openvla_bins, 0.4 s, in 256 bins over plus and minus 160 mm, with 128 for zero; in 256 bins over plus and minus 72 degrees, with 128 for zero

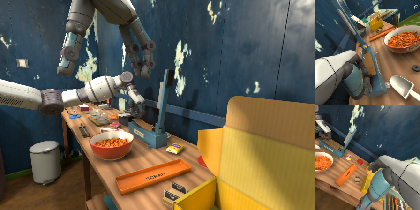R -92 -70 296, -2 98 18, 81 -9 58, 119, tips 21 -14 152, 30 130 154, 6 130 155. L -124 75 941, -2 99 17, -74 -13 66, 1, tips 24 -43 133, 27 -74 135, 9 -55 93. Base. Camera 345, 2 -98 -18

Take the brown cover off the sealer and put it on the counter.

128 128 128 128 128 128 255 128 128 128 128 128 128 128 128 128 125 132 126 128 130 128 2 128 128 128 128 128 128 128 128 128 128 128 128
